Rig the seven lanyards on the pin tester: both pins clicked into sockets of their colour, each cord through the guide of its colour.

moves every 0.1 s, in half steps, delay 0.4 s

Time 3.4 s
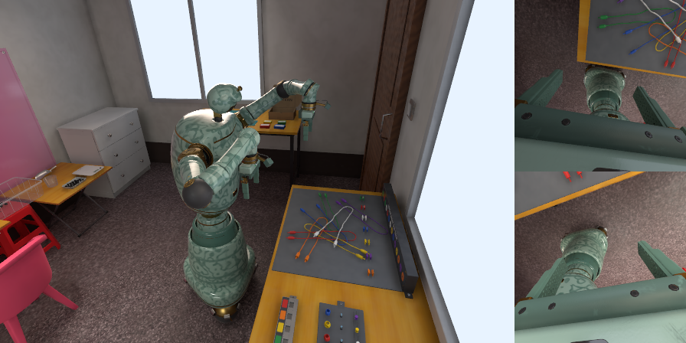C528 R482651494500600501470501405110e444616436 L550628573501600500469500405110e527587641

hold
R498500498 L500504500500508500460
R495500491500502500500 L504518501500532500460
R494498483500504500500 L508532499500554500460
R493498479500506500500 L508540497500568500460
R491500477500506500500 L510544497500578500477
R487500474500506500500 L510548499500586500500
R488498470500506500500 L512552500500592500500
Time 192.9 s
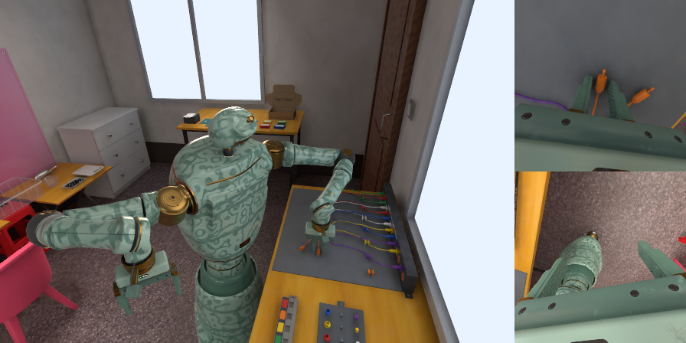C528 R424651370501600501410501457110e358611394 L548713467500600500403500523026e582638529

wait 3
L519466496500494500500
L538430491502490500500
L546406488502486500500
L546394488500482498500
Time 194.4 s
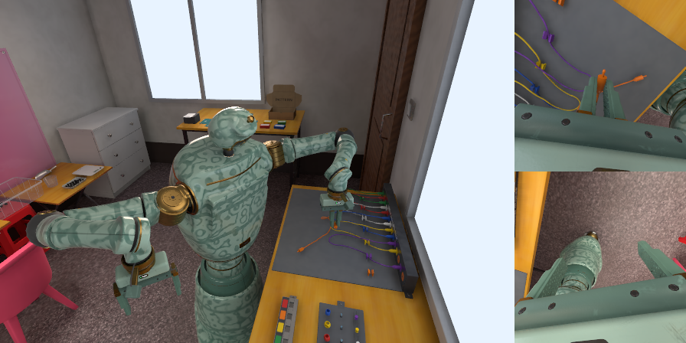C528 R425651370501600501410501457110e358611394 L562673465503600492400503495012e581617539

L509338509449456505500
L505338511451462508500
L500332512448464509500
L496328512446466511500
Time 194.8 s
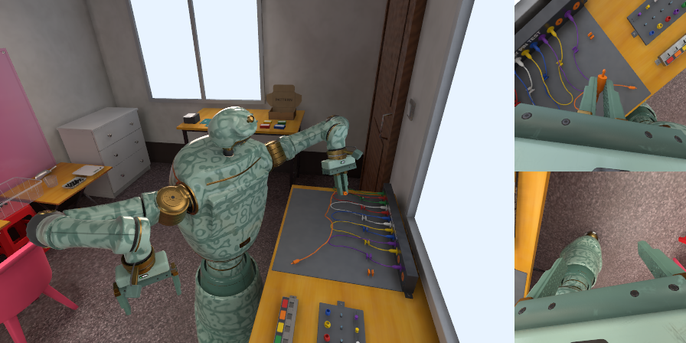C528 R424651370501600501410501457110e358611394 L566637467517591463410499456012e575609555

L492326513446468513500e491466491
L490328513446472515500e497466477
L488342513448478515500e498464471
L488360511452482514500e498466471
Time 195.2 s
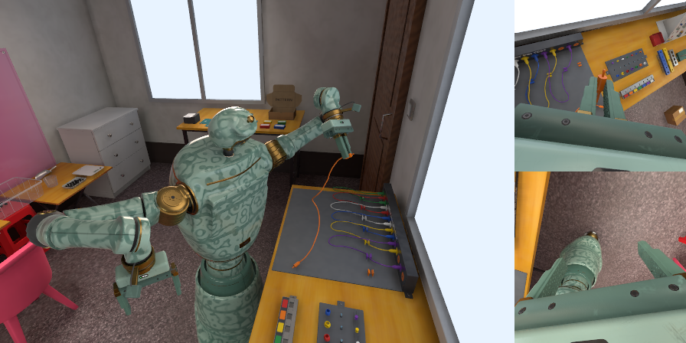C528 R425651370501600501410501457110e358611394 L567602469527573438427473437012e570603561

L491382509460486513500e495468475
L493408505468490510500e495474477
L498448502481494506500e498486486
L500480500e501498494
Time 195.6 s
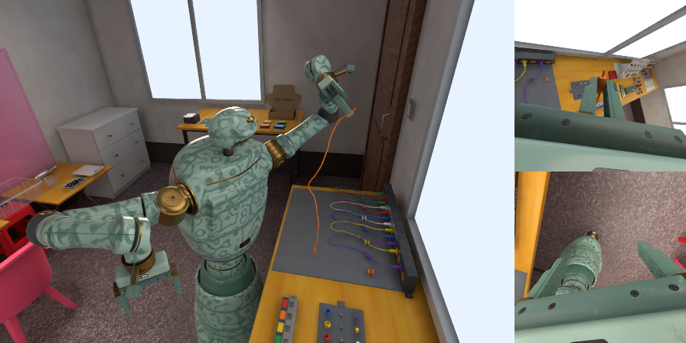C528 R424651370501600501410501457110e358611394 L564566472535549420444442440012e568595557

hold
hold
hold
hold
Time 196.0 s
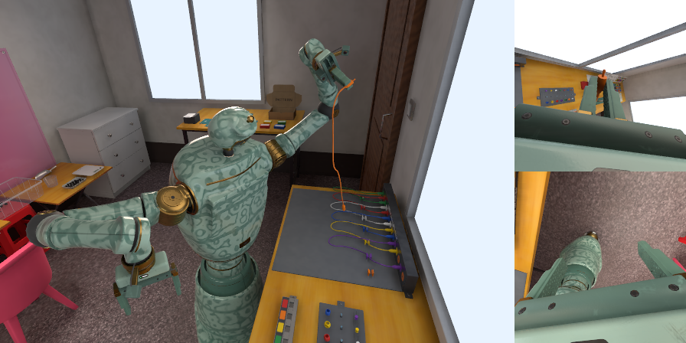C528 R424651370501600501410501457110e358611394 L563547474538533414453426451012e568590553

L500500500
hold
L500500500
L500500500
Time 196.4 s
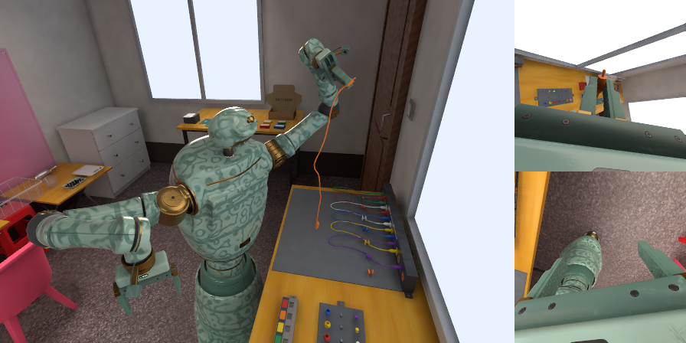C528 R424651370501600501410501457110e358611394 L563547474538532413453426452012e568590553

hold
hold
hold
hold
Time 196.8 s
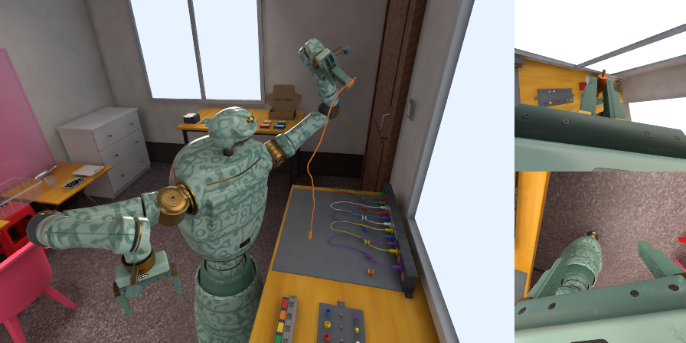C528 R424651370501600501410501457110e358611394 L563547474538532413453426452012e568590552

L502504498500496498500
L505512493503494494500
L508518489505492491500
L510522487508490489500
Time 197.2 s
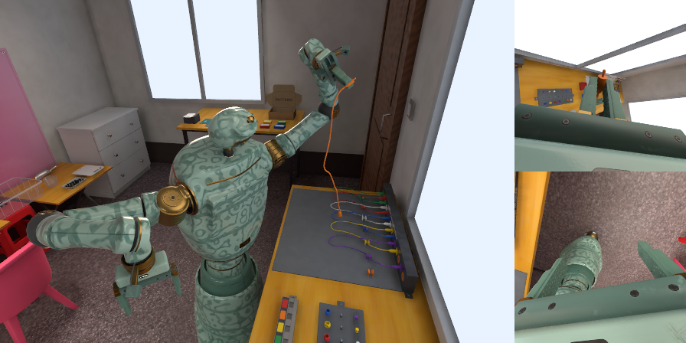C528 R424651370501600501410501457110e358611394 L563547474538532413453426452012e568590552

L510526483510490489500
L513530480512488487500
L513534478512486485500
L513536476514486486500
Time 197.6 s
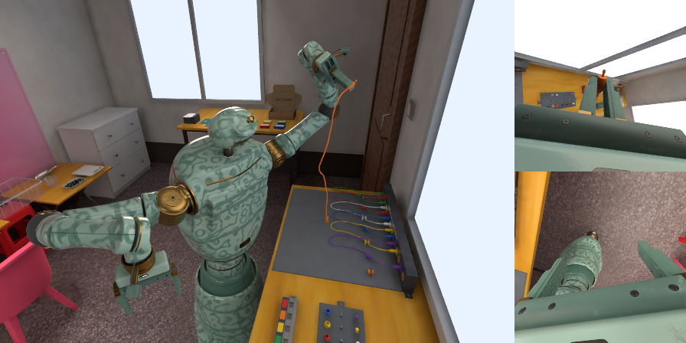C528 R424651370501600501410501457110e358611394 L564549472543532416452429448012e568590552

L514536474514486484500
L514536474514486484500
L513536476512488485500
L513534476512488487500
